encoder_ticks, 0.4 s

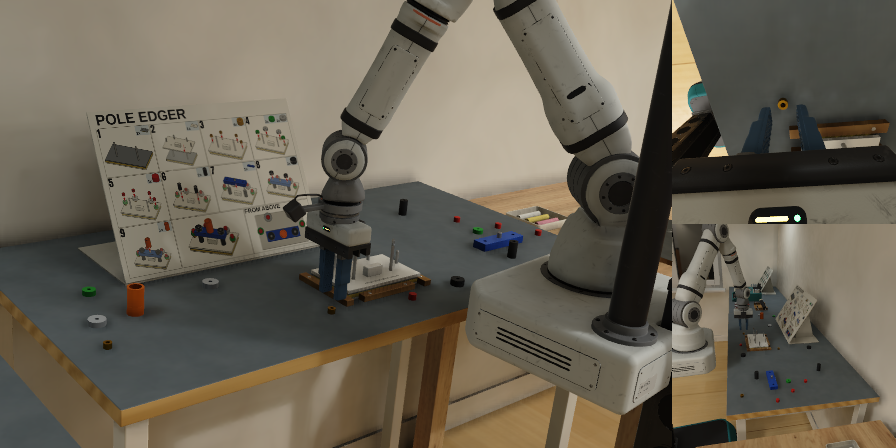R joints -45 30 126 0 25 140, 355 294 44, 0 0 -100, 100 -10 0, 27. Torso joints 510. Base. Camera -563 1262 614, 65 -68 -33, -70 -71 8
1538,2385,3482,2052,2327,3641,27,510,0,0,2048

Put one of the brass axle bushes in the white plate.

1537,2393,3484,2054,2317,3640,27,510,0,0,2048
